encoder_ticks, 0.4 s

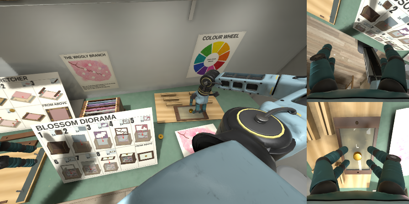R joints 78 112 -102 119 -98 68 41, 278 -487 866, 0 0 -100, -84 54 0, 42, tips 19 -29 131, 19 29 131, -19 29 131, -19 -29 131. L joints 102 64 -72 128 -67 109 -21, 338 216 1125, 0 0 -100, 0 -100 0, 112, tips 19 66 131, 19 -66 131, -19 -66 131, -19 66 131. Torso joints 708. Base. Head -36 51. Camera 113 -46 1403, 51 -38 -77, -59 -80 0
2936,3317,887,3405,935,2818,2519,42,19,-29,131,19,29,131,-19,29,131,-19,-29,131,3210,2778,1234,3502,1289,3291,1804,112,19,66,131,19,-66,131,-19,-66,131,-19,66,131,708,0,0,2048,1634,2625

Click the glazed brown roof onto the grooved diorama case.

2946,3288,825,3377,909,2769,2528,42,19,-29,131,19,29,131,-19,29,131,-19,-29,131,3210,2778,1234,3503,1289,3291,1804,112,19,66,131,19,-66,131,-19,-66,131,-19,66,131,708,0,0,2048,1634,2625
